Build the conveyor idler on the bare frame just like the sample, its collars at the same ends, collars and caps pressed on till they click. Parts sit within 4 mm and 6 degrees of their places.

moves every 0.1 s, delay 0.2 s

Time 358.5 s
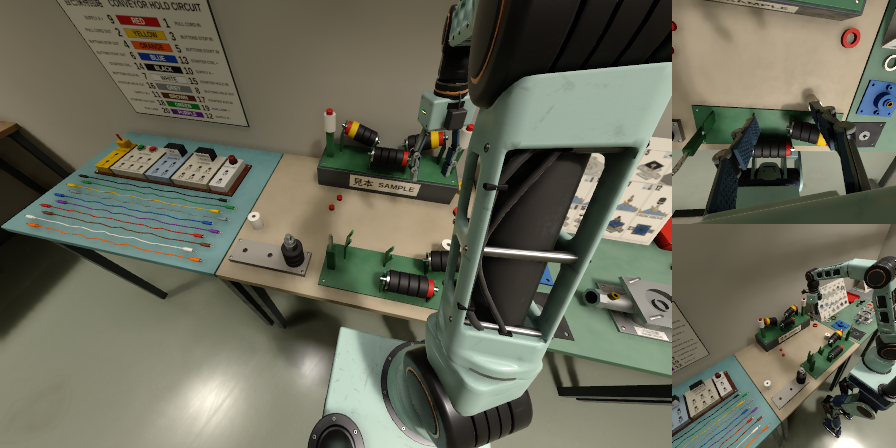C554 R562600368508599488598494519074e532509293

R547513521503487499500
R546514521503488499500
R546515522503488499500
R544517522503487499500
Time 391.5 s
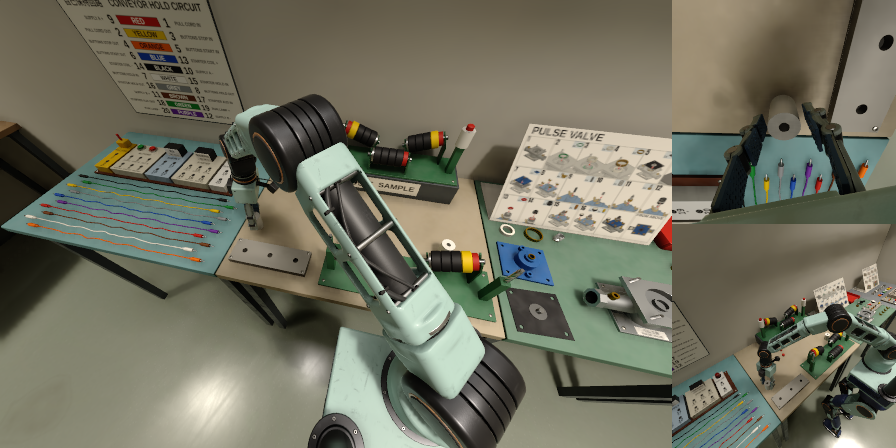C554 R428655369486599498511500401054e488543311

R500500501500500500460
R500500501500500500460
R501500500500500500460
R501500500500500500490
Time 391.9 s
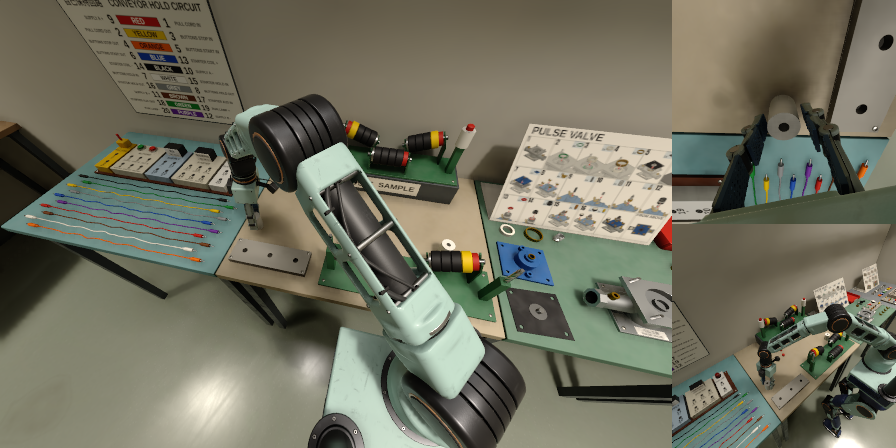C554 R428655369486599498511500401045e488543311

R500500500500500500490
R500498500500500500490
R503487499500499500500
R509474498500498500500
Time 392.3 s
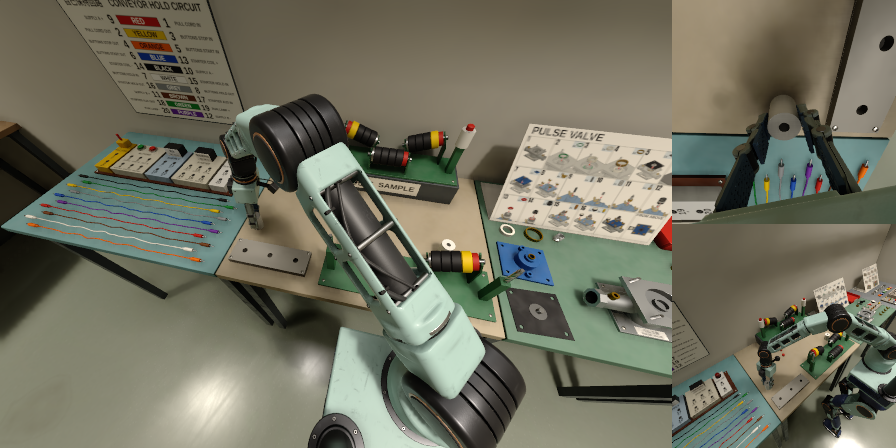C554 R429655369486599498511500401039e488543311

R523465495500494500500
R536465492500490500500
R544469489499488500500
R548474488499487499500
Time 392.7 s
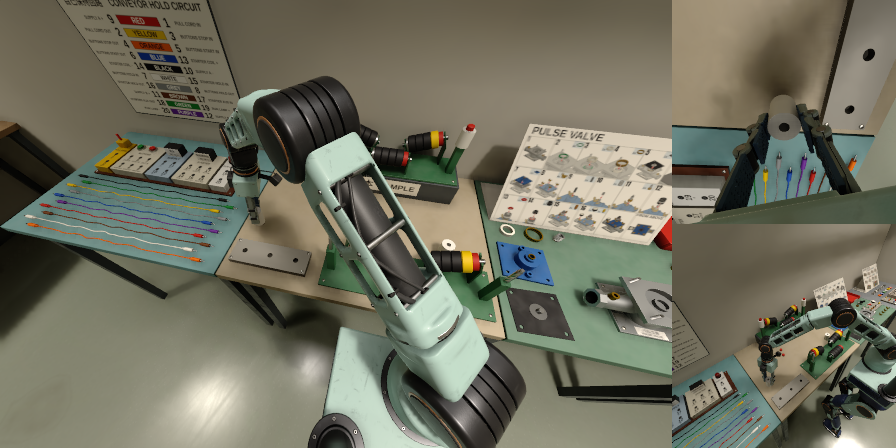C554 R434645368486599498515501401039e493536308

R550478487499487499500
R551481486499488499500
R551483487499488499500
R553484486499487499500
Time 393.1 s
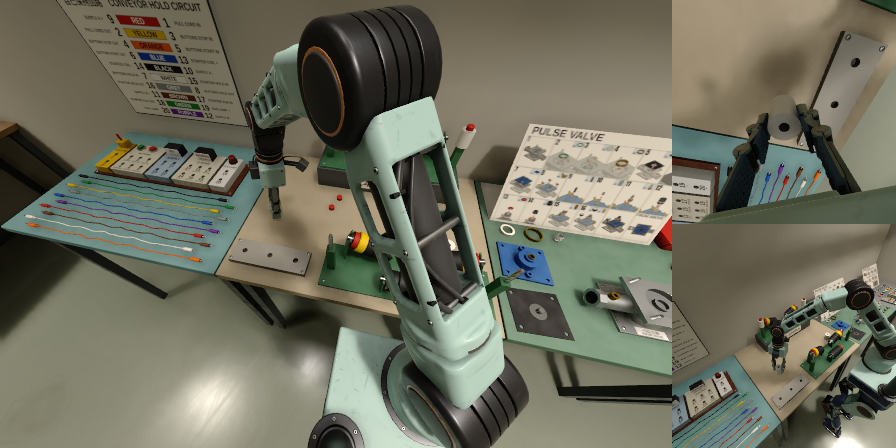C554 R454633363486599496534501406039e507521302

R552485486499487499500
R553486486499488499500
R552487486499488500500
R553487486499487500500
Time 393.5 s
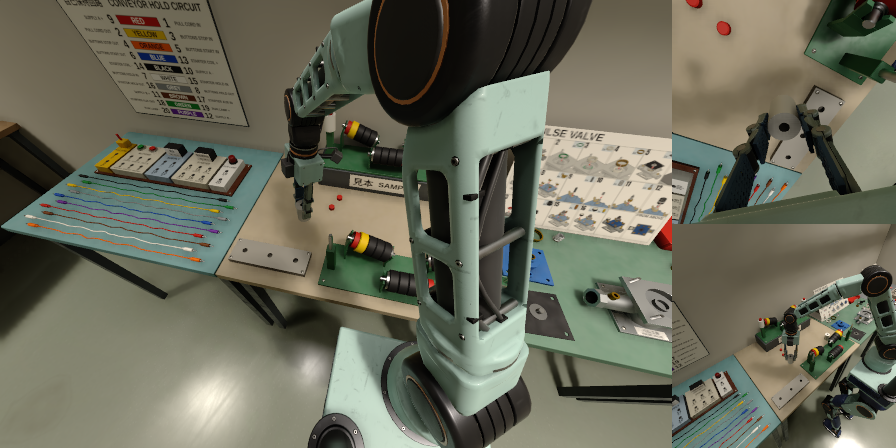C554 R477626357488599493551501414039e520512294

R553488485499488499500
R553489485500488499500
R553489485500488499500
R553489485499488499500
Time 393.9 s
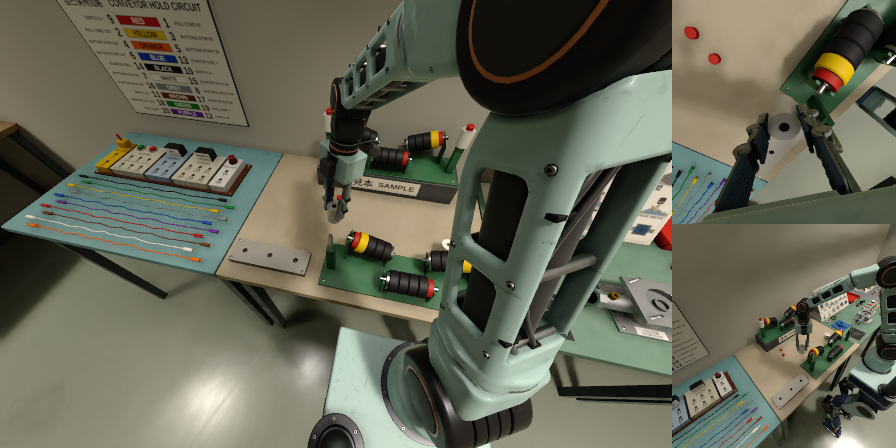C554 R500620351489599491566501425039e530506285

R553490485499487499500
R552491485499487499500
R553490485499488499500
R553491484500488500500
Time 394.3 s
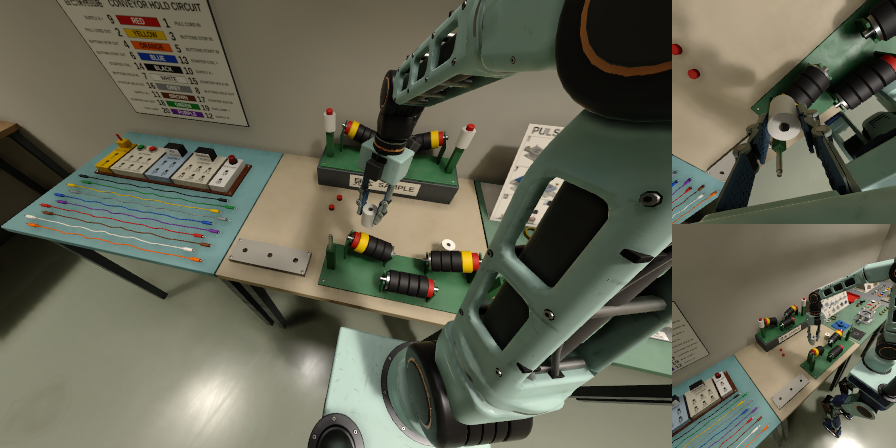C554 R523616345491599489579501439039e536503276

R551492484500488500500
R553491483500488499500
R553491483499488499500
R552492483499487499500
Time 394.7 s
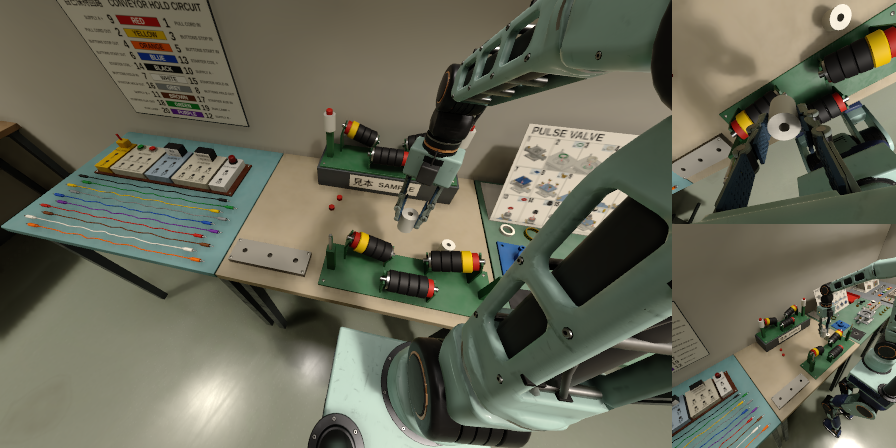C554 R547612338493599488589501454039e540501270

R551493483500487499500
R552492481500487499500
R551492480500488499500
R551493480499488499500
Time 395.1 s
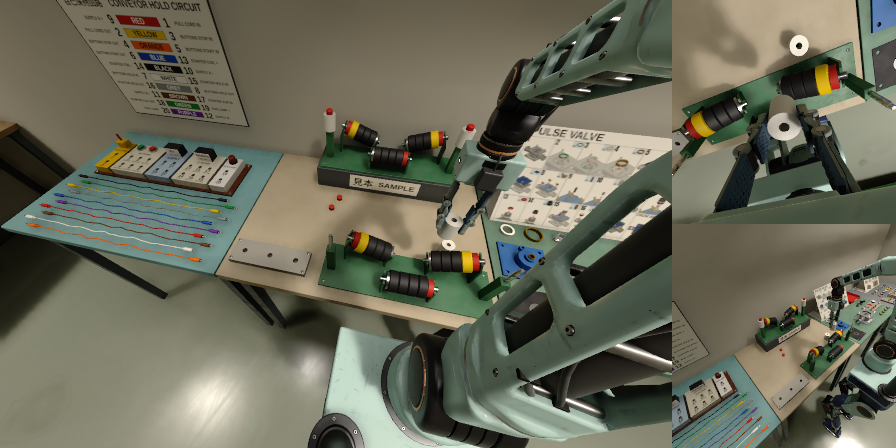C554 R570608331495599487596501472039e543501266

R551494478499488499500
R546495476500488500500
R534495475500490500500
R522496477500493499500
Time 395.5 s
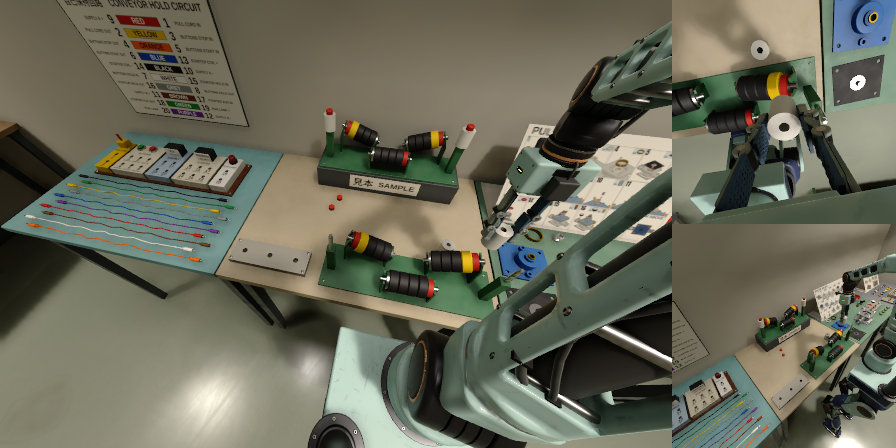C554 R593605322498599486599500490039e546501266

R509498488
R502500497
hold
hold
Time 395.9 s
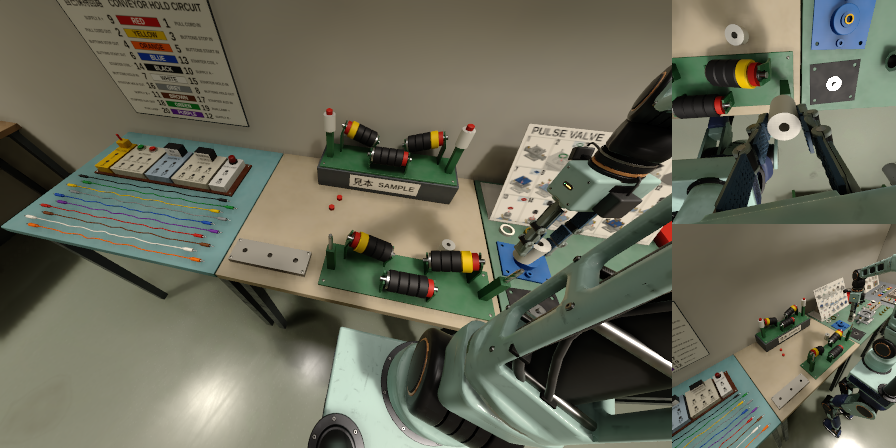C554 R604604313500599487600500501039e547501264

hold
R500501491
R501504483
R501507485500500500500
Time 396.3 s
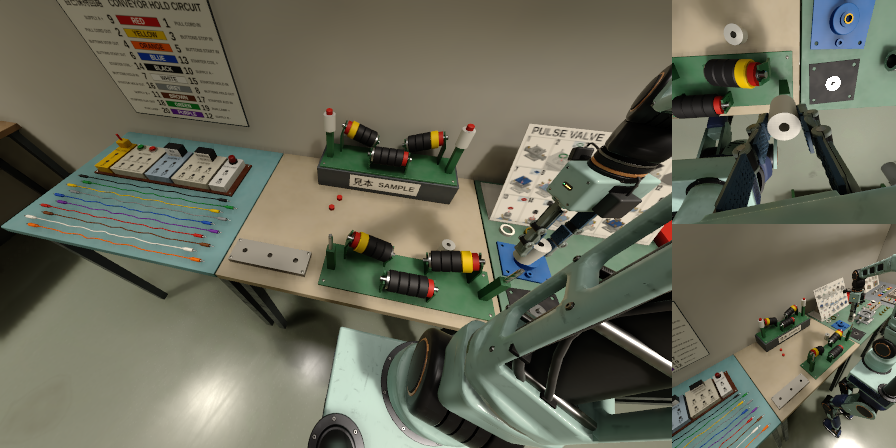C554 R604604313500599486600500501039e547501264

R500510492
R500510497
R500509499
R500508500
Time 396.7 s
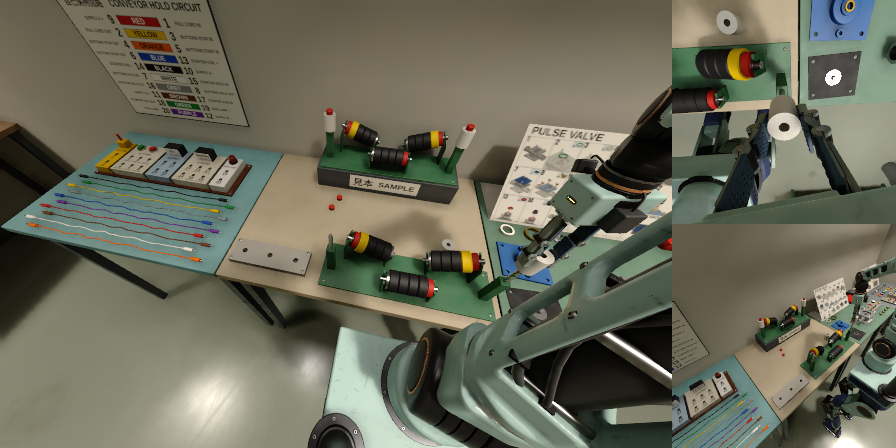C554 R604607308500599486600500501039e546500262

R500509501
R500511500
R500515500
R500523500
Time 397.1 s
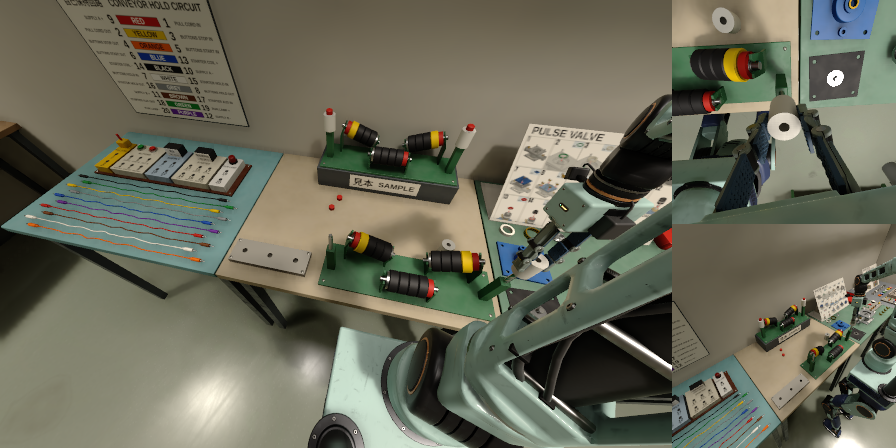C554 R604611307500599486600500501039e547501264

R499528500
R500523500
R500515500
R500507500
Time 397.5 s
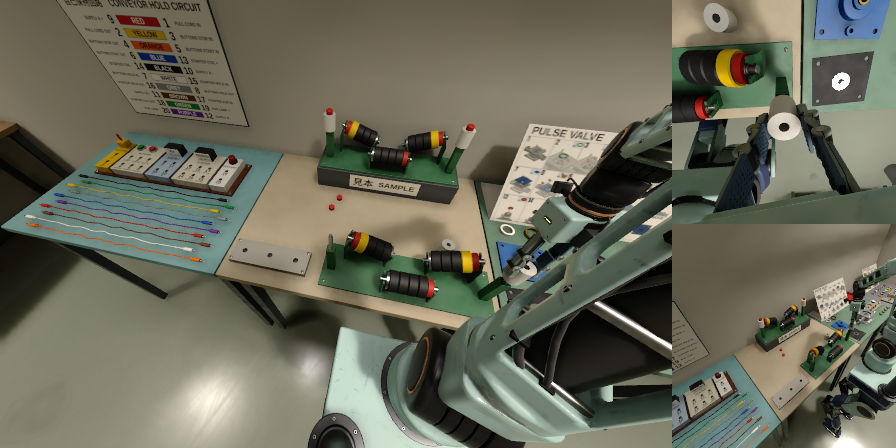C554 R604620307500599486600500501039e550502268

hold
hold
R500500500500500500515
hold
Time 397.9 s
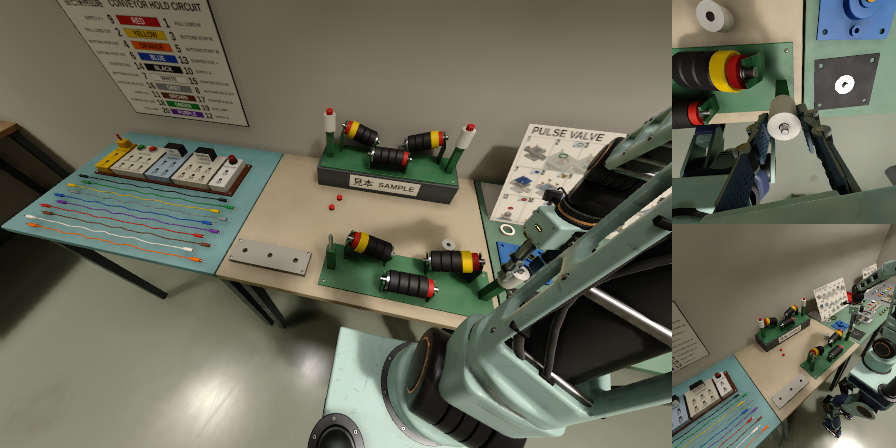C554 R604625307500599486600500501039e551502271

hold
hold
R500498500
R500492502
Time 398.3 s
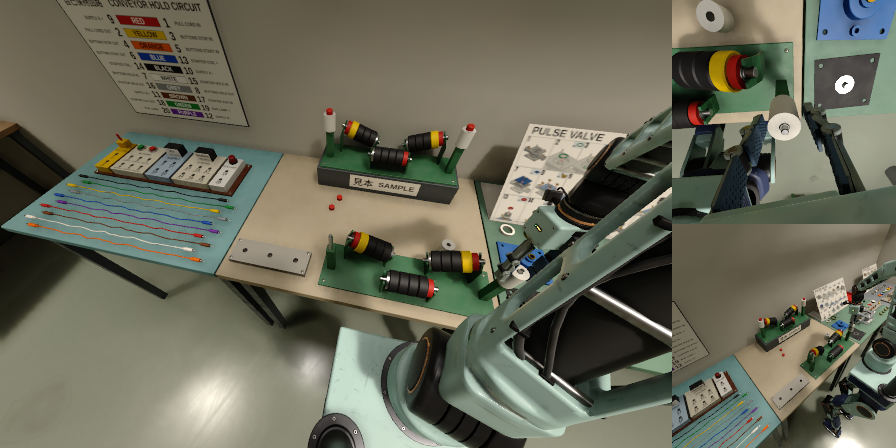C554 R604625307500599486600500501054e551502271

R500486506
R499485519
R496489534
R488500544
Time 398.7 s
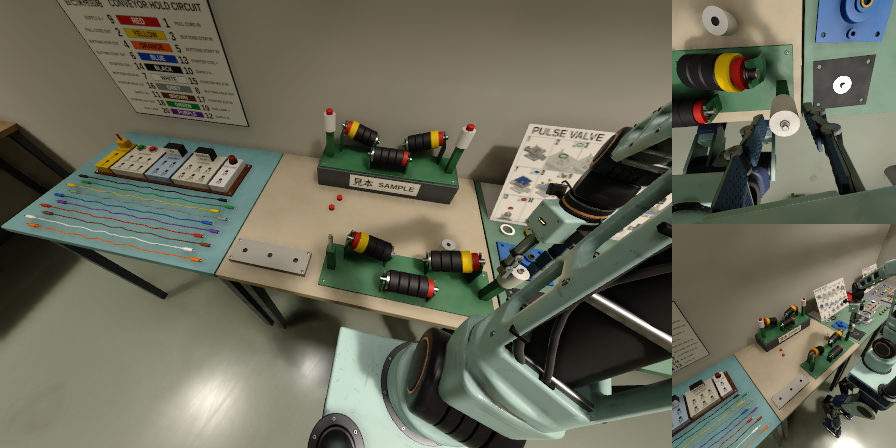C554 R604620309500599486600500501054e550502270

R480511546
R474521543503500500500
R473528540506500500500
R474535533508500500500
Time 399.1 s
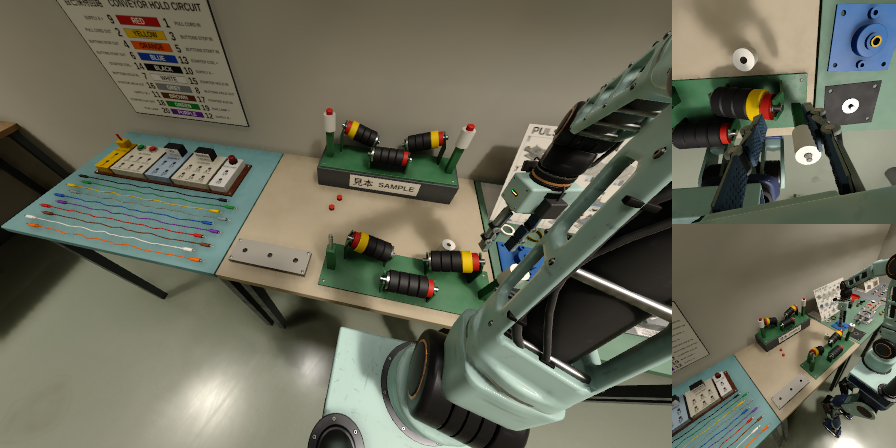C554 R597622328500599486600500501054e551504278

R478539526509500500500
R484537516508500500500
R492529508505500500500
R498515502503500500500
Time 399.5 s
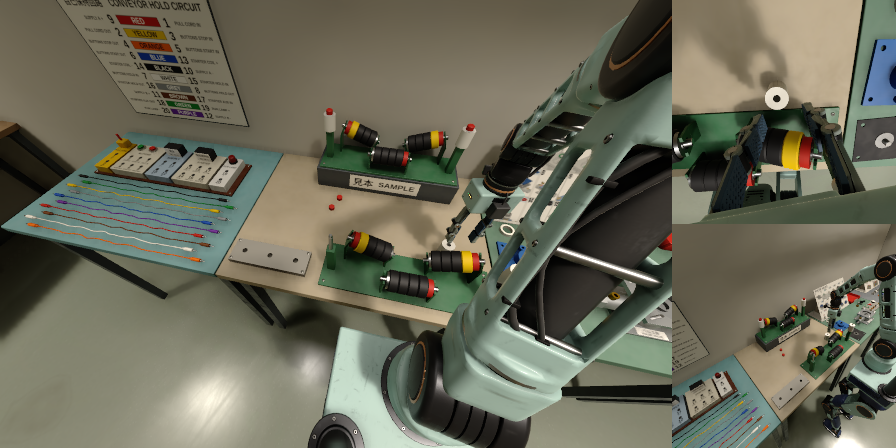C554 R587637341500600496600500501054e552508287

R500505500
hold
hold
R500508501
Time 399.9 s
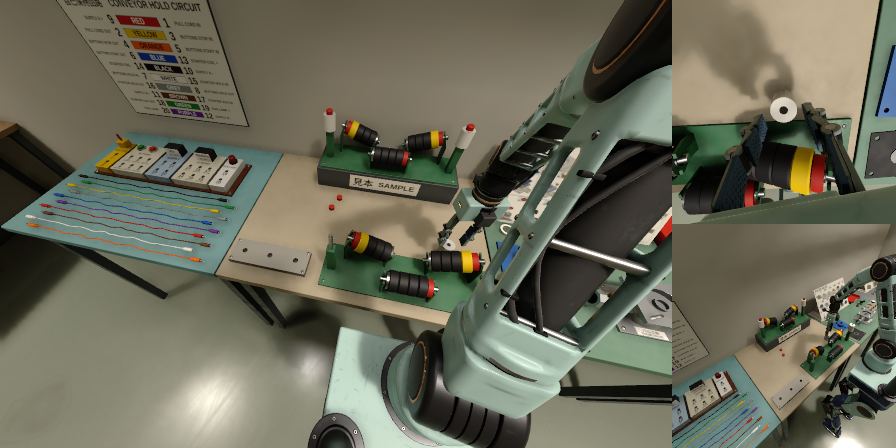C554 R585643342500600500600500501054e553510291

R500517502
R500522502
R500522502
R500517500
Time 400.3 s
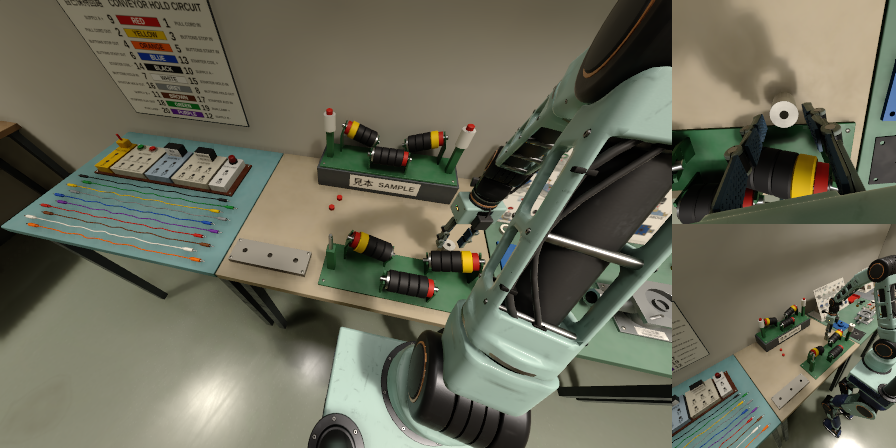C554 R585648343500600500600500500054e554511293

R500512499
R500505500
R500502500
hold
